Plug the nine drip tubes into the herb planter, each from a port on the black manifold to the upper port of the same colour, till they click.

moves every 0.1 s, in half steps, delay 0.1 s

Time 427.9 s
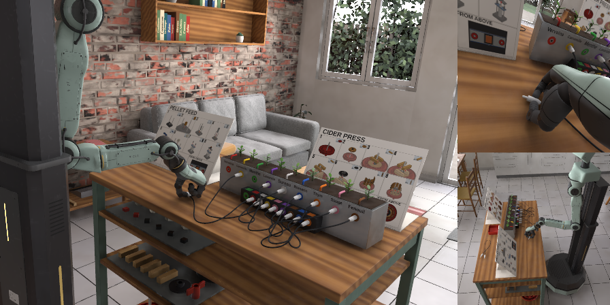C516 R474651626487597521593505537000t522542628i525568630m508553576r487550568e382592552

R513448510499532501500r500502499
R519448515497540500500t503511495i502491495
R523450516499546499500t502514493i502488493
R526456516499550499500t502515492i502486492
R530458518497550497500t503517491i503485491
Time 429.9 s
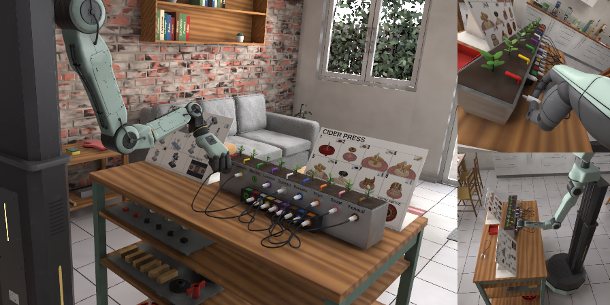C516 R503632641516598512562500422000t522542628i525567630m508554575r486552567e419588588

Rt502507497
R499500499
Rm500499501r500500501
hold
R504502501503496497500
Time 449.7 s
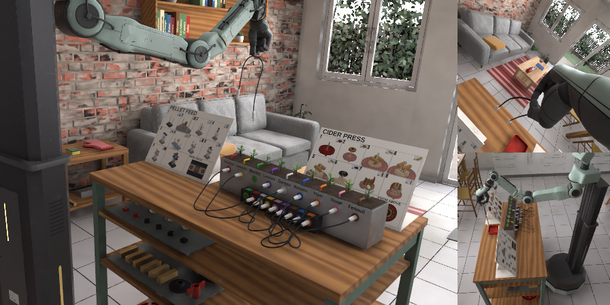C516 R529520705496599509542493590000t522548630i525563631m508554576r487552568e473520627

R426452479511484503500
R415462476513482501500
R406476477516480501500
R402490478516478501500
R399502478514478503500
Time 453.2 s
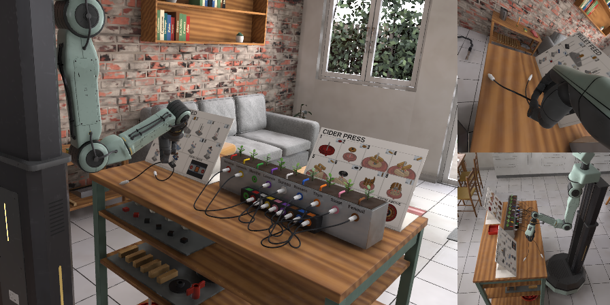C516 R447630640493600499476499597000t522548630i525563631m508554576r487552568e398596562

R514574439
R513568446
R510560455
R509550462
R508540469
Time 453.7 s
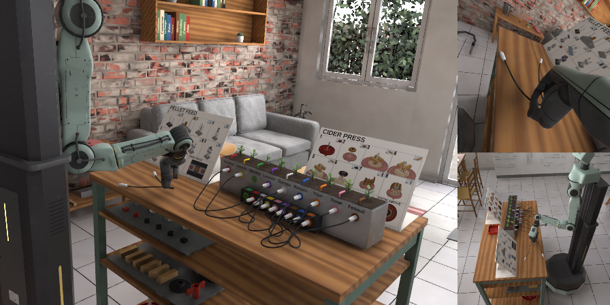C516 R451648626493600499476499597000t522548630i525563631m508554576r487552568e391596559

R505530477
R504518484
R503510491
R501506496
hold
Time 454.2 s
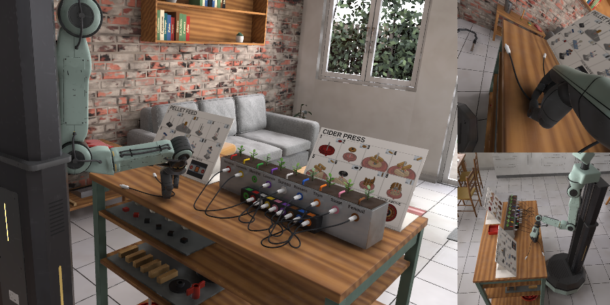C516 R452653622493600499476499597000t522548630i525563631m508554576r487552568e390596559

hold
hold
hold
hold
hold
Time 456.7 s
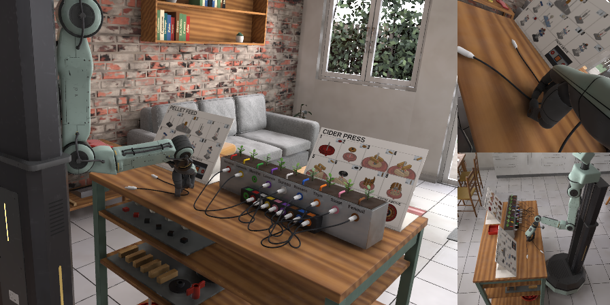C516 R464654629493600501514500599000t522546628i525568629m508553582r487550572e392596559

Rt500477501i498520501m500500506r500498507
Rt500488501i499511501m500500504
Rt499496499r500500502
Rt500499499
hold
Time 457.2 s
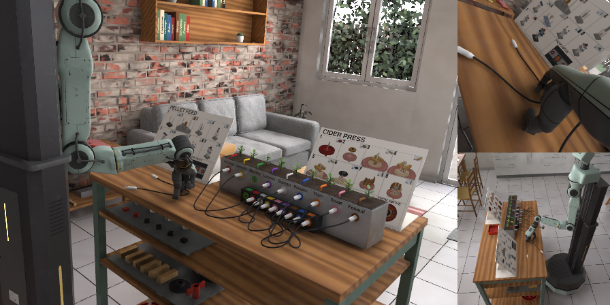C516 R464654629493600501514500599028t522524629i522589631m508553590r487548580e392596559

Ri500500499
hold
hold
hold
hold
R500492500
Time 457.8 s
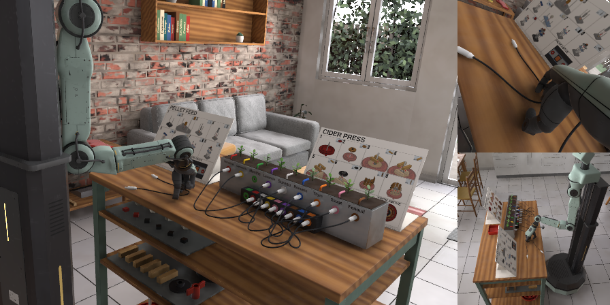C516 R464654629493600501514500599029t522523629i522589630m508553590r487548580e392596559

R500478500
R499464499
R500452500
R500452500
R500460500
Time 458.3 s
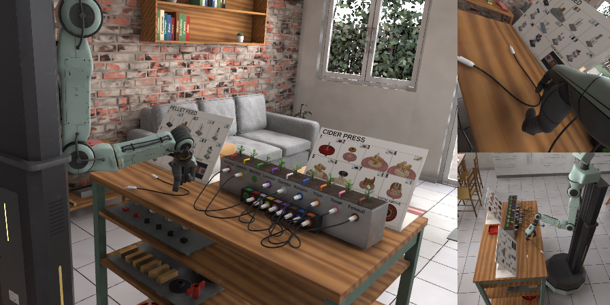C516 R464643629494600501514500599029t522523629i522589630m508553590r487548580e392596559

R500474500
R500488500
hold
hold
hold
R494488506501506501500t500502500i500497500
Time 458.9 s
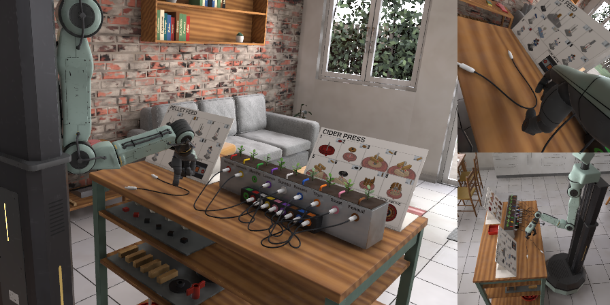C516 R464640629493600501514500599029t522523629i522589630m508553590r487548580e393596560

R488478516502516504500t500506500i500494501
R475484532503524506500t500509500i501491501
R466494547504530507500t500504500i500499500
R459504560503536508500t501506498i501494497m500500497r500500498
R456512569504538510500t500498500i500497500m499500500r499500500
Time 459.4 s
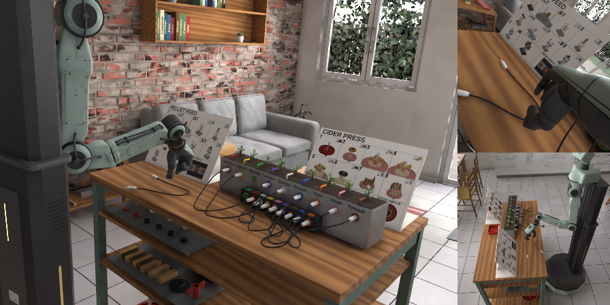C516 R456637640488599505538500593017t522532628i523582630m508553589r487548579e389596556

R455514567506536508500t500501501i501496501m500500501r500500501
R455512565507536507500t500501501i500499501r500500501
R456510563509536508500t500503500i500499500
R457510562509534508500t500505498i501493498m500500498r500500498
R462512557507532504500t500501500i500499500m499500500r501500500
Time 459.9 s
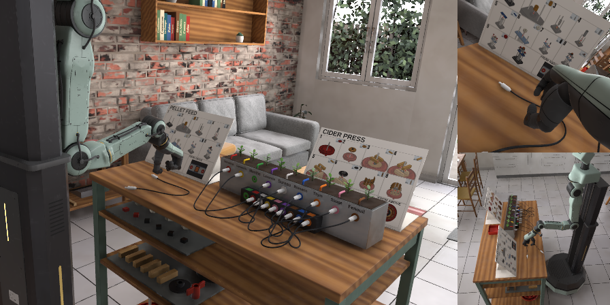C516 R444640658483597515567500574011t523534628i524577630m508553589r486548579e391596552

R467510546506526503500m500500501r500500501
R475506534504518504500i499503501m500500501r500500501
R484504523504512504500
R489502514503508503500
hold
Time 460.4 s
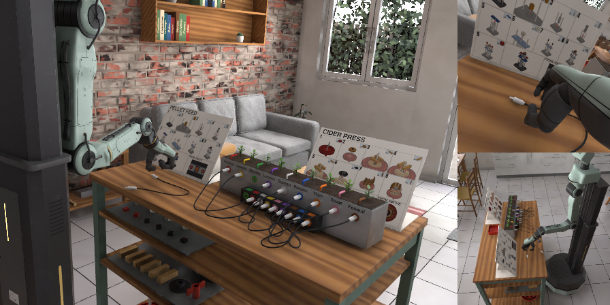C516 R437642667484596521578500562012t523534629i523578631m508553590r487548580e394596553

hold
hold
R495508509
R491518519501502501500
R486528529
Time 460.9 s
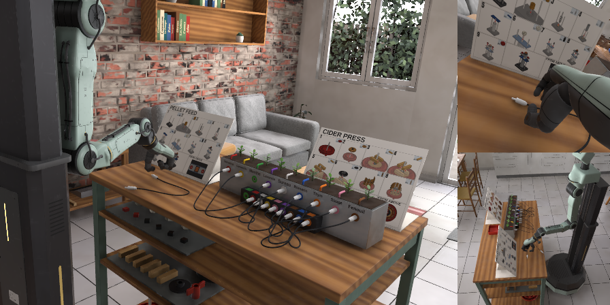C516 R436644669483596522579500561012t523534629i523578631m508553590r487548580e395596554

R485534533501502501500
R489536523501502501500
R493536510503502500500
R497530503
R500522500
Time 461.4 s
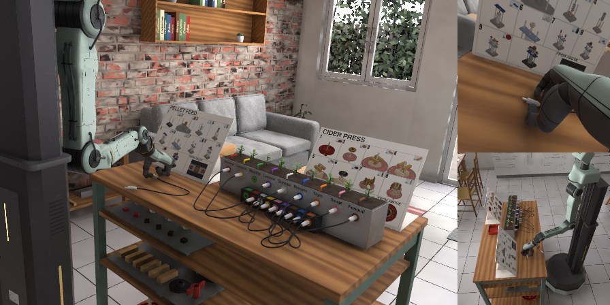C516 R433654674483596523580500560012t523534629i523578631m508553590r487548580e396596557

hold
R501504499
hold
Rt499500500
Rt499502500i500498500
R500504500t499505500i500495500
hold
Ri501495500
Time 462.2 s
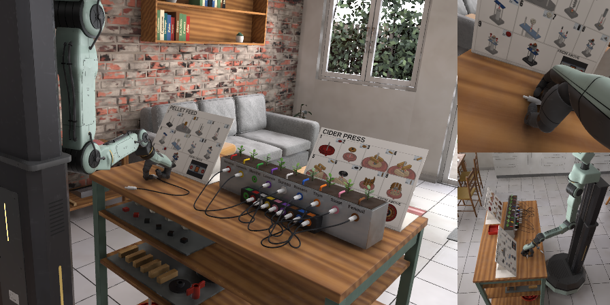C516 R433654675483596524580500560007t522537628i524575630m508552590r487548580e396596557

Ri501495500
Ri501495500
Rt500502501i500495500
Rt500499501i500499500
Rt501506497i501494496m500500498r500500498
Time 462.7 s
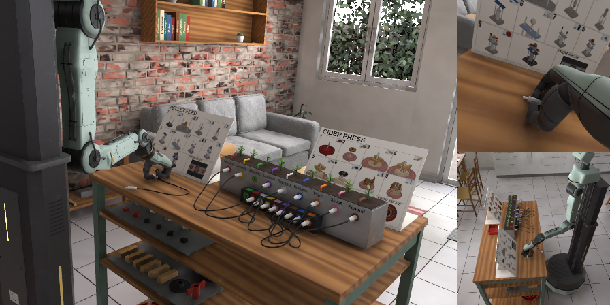C516 R433654675483596524580500560002t522539628i524568631m508552590r487548580e396596557

Rt501513494i502488492m500500496r500500496
Rt502518491i504484490
Rt502516492i503485491m500500496r500500496
Rt502518492i503483491m500500496r500500497
Rm500500496r500500497
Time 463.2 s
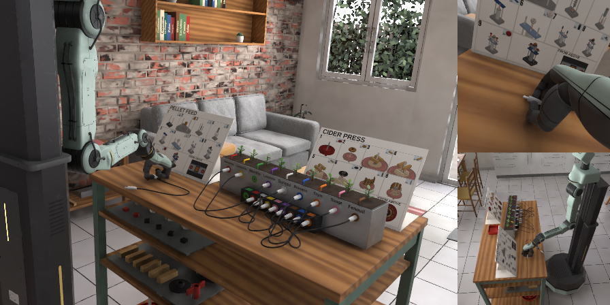C516 R433655674483596523580500560000t523541627i525567629m508553584r487548575e396596557

Rm500500496r500501497
Rt502518491m500500496r500501497
R500496500
R500478500m500500497r500501497
R504456501t502515492i501486492m500501497r500501497
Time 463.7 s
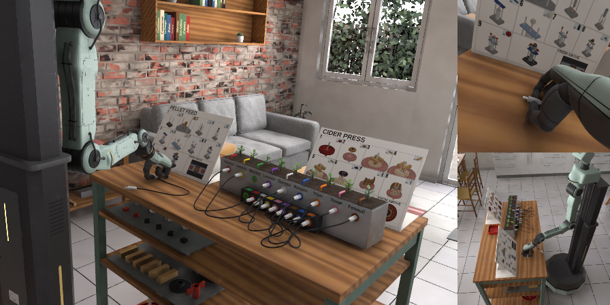C516 R433654674483596523580500560000t522542628i526566630m508553579r487550571e396596557

R513436507497502500500t502511495i500490495m500501497r500501497
R523422514496504499500t502508496i500493496m500501498r500501498
R530412521497506497500t502511495i501490495r500502499
R533408520497506497500t502513493i502488493
R533404520494506497500t502515493i502486492
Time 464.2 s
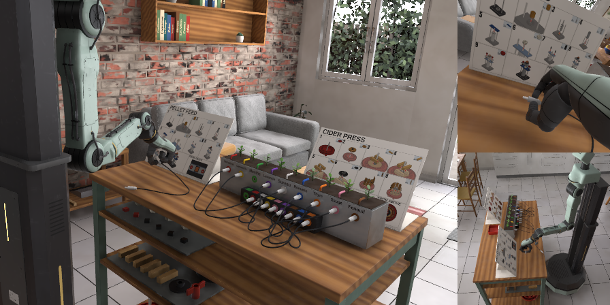C516 R439633678485596523582499557000t522541628i526567631m508554575r487552567e399596565

R533402518496506496500t503517492i503485491m500500501
R533402515498510496500t503518490i504484489
R531402511501512496500r500499500
R530402509501512496500
R530402509501514496500i504484490
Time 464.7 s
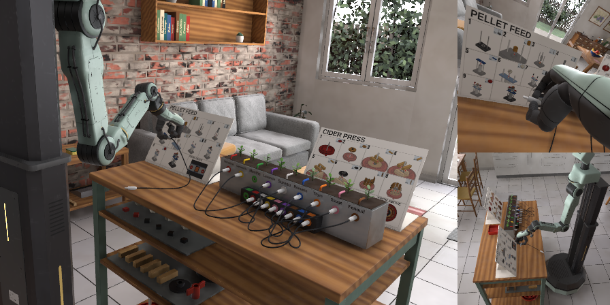C516 R448606682491597523587497550000t523542628i525567630m508554576r487552567e404595580

R530400509503514494500
R530402506503514494500
R531404502501516493500
R535406495503520491500
R539408485505526491500
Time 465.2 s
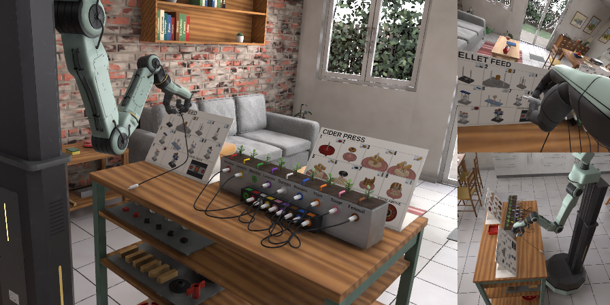C516 R457579683500596527593490536000t523542628i525567630m508554576r487551567e411589598

R545414474507532490500
R547418465507536487500
R549442455504536487500
R547486440498538490500
R546524425496540493500
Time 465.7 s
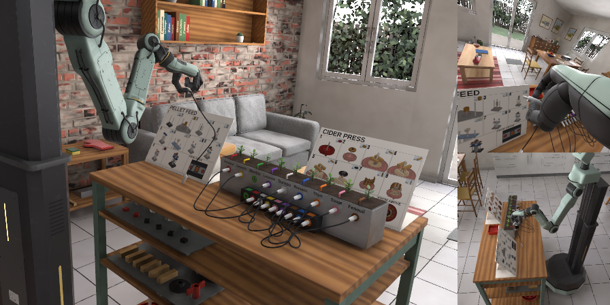C516 R471560673518594529598480505000t523542628i525567630m508554576r487551567e414585606

R546540420497542494500
R545548421497540494500
R542554424496534496500
R542558427496530499500
R544562428497528500500
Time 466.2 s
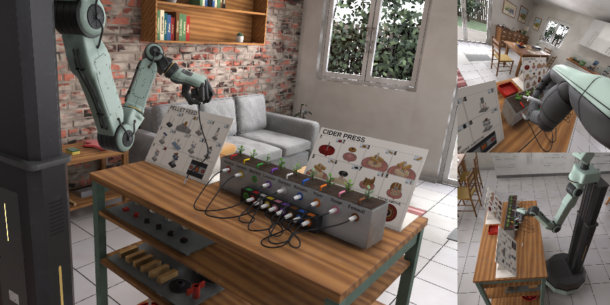C516 R484572652530594519593476471000t523542628i525567630m508554576r487551567e412591592

R544564431497524500500
R542564433497524500500
R542562433497524500500
R541562434499522499500
R540566435499522499500
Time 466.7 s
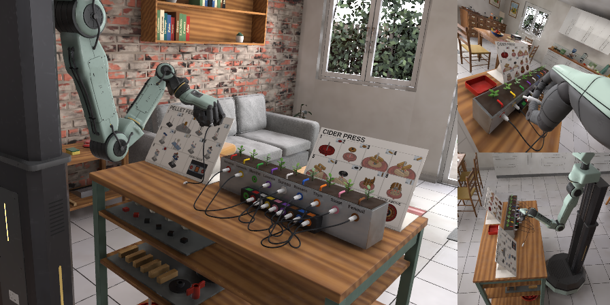C516 R496589632532594510584476450000t523542628i525567630m508554576r487551567e410594579

R541572440499522499500
R541576448499520499500
R540582458499516499500
R539588465501514499500
R536592468501514499500
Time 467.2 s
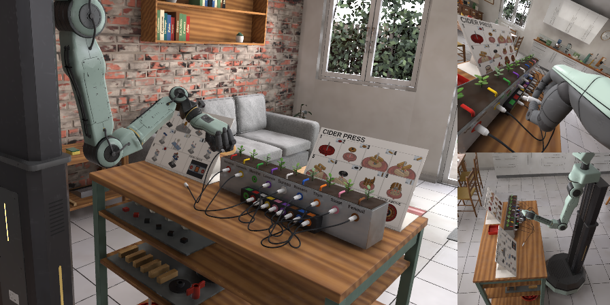C516 R508610618534594503573476436000t523542628i525567630m508554576r487551567e408595573

R538590469500514497500
R539588468501514496500
R536586471503512497500
R531580480501508499500
R524570490501506499500
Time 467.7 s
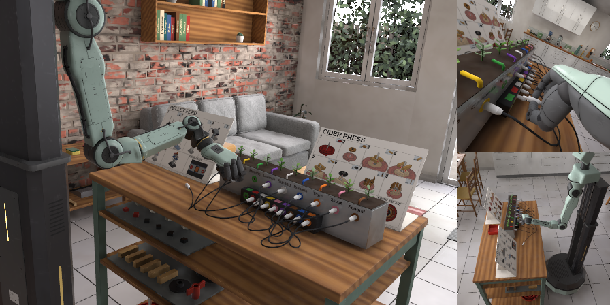C516 R518635609535594500564476427000t523542628i525567630m508554576r487551567e410595573

R516554498
R509536505
R506520508t502519490i504482489
R503510506t502518491i504483490
Rt502514494i503486493m500500499r500501500
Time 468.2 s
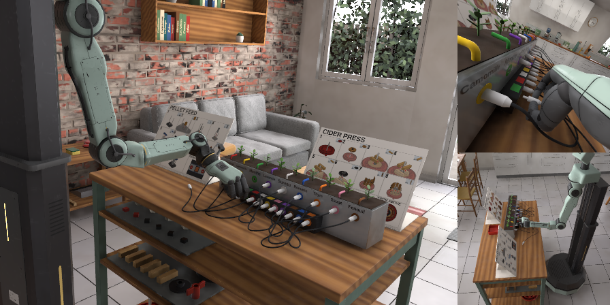C516 R522646609536593500562476426000t523542628i525566630m508554576r487551567e413595575

Rt501510496i502490495m500501498r499501499
R500500500t501509496i502491495m500500499
Rr500499500
Rt501510496m500500501r500500501
hold
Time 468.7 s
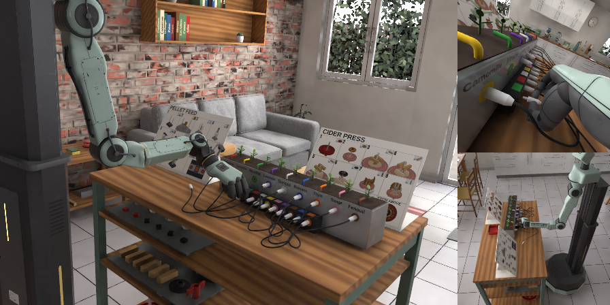C516 R522647609536593500563476426000t522541629i525567631m508554575r486552566e413595575

hold
hold
hold
hold
R504502504499506499500
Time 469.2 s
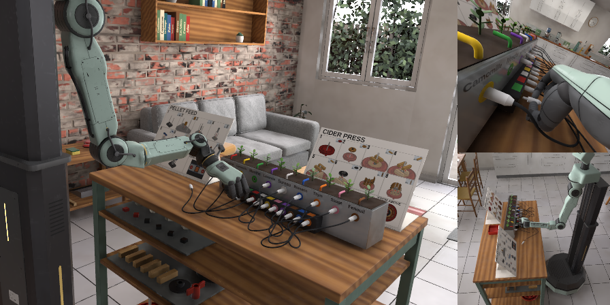C516 R522647609536593500563476426000t522541629i525566631m508555575r486552567e413595575

R509502505500512497500
R510500507
R509500508
R506500506
Rt502512494i502489494r500499500
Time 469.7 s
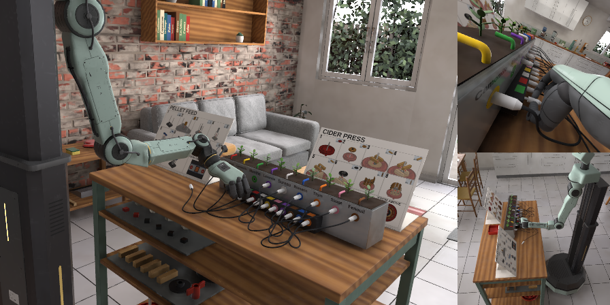C516 R524647610537593498558475422000t521541629i525567631m508555575r486552567e416594577

Rt502514493i502487493
Rt503516492i503485491
R504500504500502503500t503518491i503483490
R509498508501510501500t504520489i504481488
R513498515500516500500
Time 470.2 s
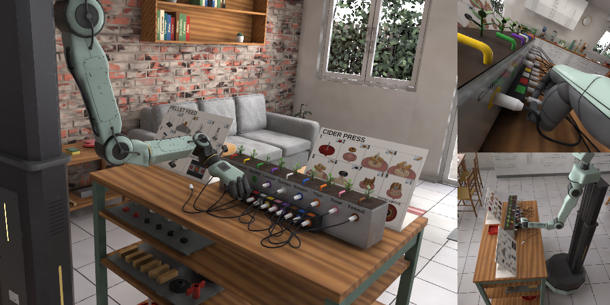C516 R524647611536593498557476422000t521542629i525566631m508555575r486551567e418593579

R516500518500516500500
R516498518500512500500
R515498517501506501500
R516498515501502501500
hold
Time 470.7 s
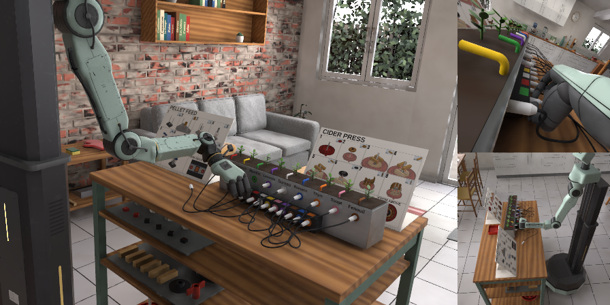C516 R525647612536593494548476416000t519542628i525566631m508555575r486551567e422591584

R509498508
R503498503500494503500
R498498496500488503500
R497498494499490501500
hold
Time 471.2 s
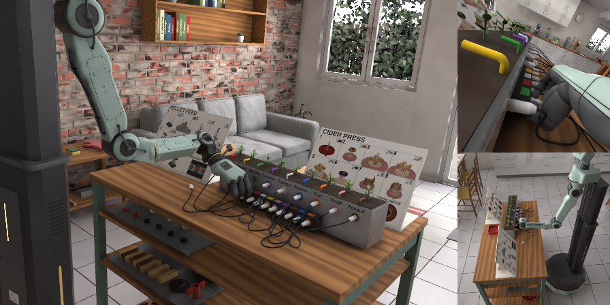C516 R525647612537593497554476419000t521542629i525566631m508555575r486551567e419592581

hold
hold
Rt503514492i502488492m500499503r500499503
R499500499t502503498i500501498m500499507r501499506
Rt501495501i499509500m500498509r501497511
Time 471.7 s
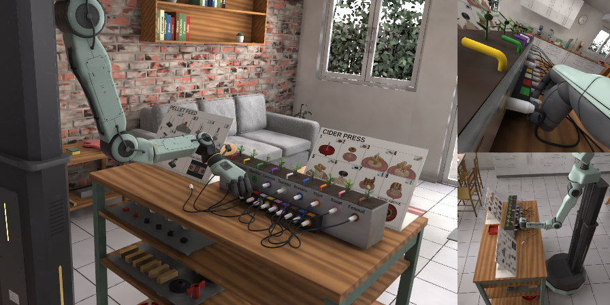C516 R525647612536593496555475420000t521541628i525567630m508553579r486550570e419592581

Rt501494501i499511500m500499505
Ri499510501m500500503r500499506
Rt501496500i499503500m500500506
hold
hold
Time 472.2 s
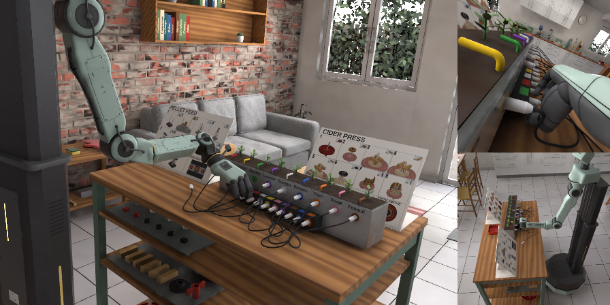C516 R525647612537593496554475420011t522534629i523577630m508552589r487548580e419592581

hold
Rt501500500i500500501
Rt500501500
R499500499501498501500
R497504494500486503500t500501499
R494506492499474504500t500501499i500499500
R496506493497480503500
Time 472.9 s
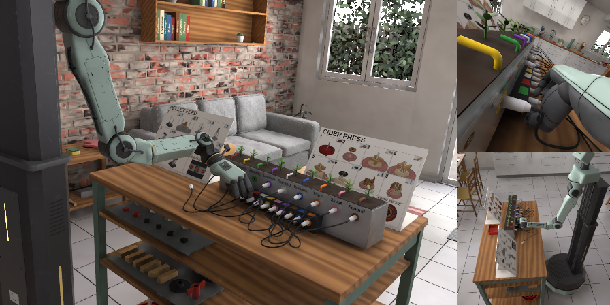C516 R525647611536593498561476424010t522535628i524577631m508552590r487548580e416594577

Rt500501500
hold
hold
Rt500502500i500497500
R500504500501500501500t500504500i501496500
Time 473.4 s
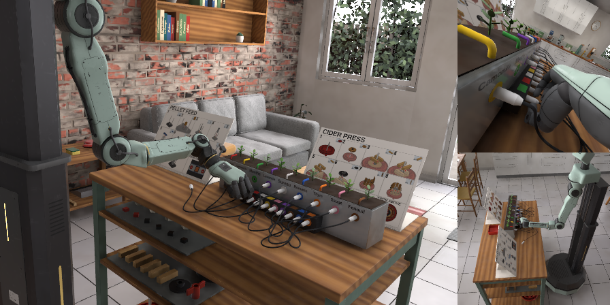C516 R524647611535594499565475428009t523536628i524575630m508552590r487548580e415594576

Ri501496500
Ri501496501
Rt500497500i500496500
Rt500497500i500495500
Ri500495500
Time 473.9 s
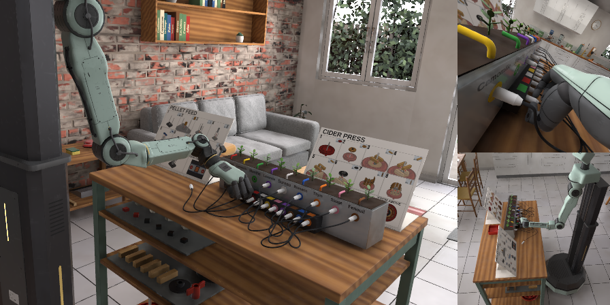C516 R524647611535594500565475428004t522538628i525570631m508552590r487548580e415594576

Ri501495500
Rt500504499i501497498m500500499
Rt501512496i502490494m500500497r500500497
Rt502519492i503484490m500499496r500500496
Rt502519491i503483490m500500496
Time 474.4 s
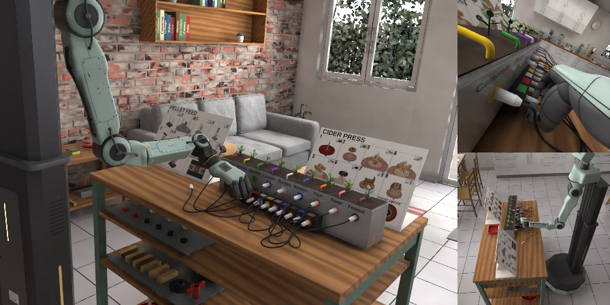C516 R524647611535594500565475428001t523539628i525566630m508552588r487548578e415594576

Rt502519491i503482490m500500496r500500497
Rm500500496r500500497
Ri503482489m500500496r500500497
Rm500500496r500500497
Rm500500496r500501497
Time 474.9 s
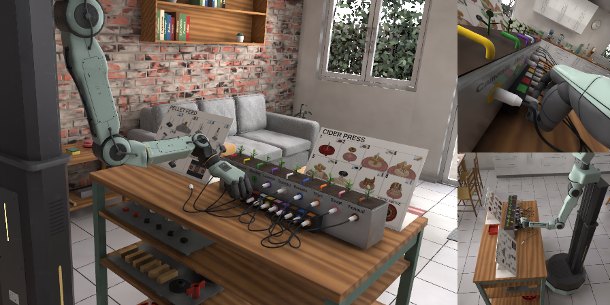C516 R524647611535594500565476428000t522541628i526566630m508552581r487549573e415594576

R500504503500504500500
R500504503500512500500m500501497r500501497
R502502504501516501500t502520490i503481488
R504500507501514501500
R504500507499510501500m500501499r499502499
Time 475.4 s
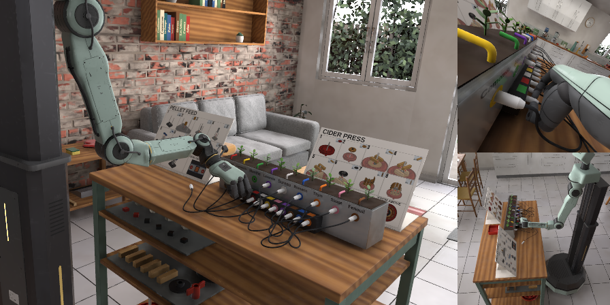C516 R524647611535594497558476422000t521541628i526566630m508553576r487550569e418593579

R506500506
R506502506
R506504506
R507506507
R506506508
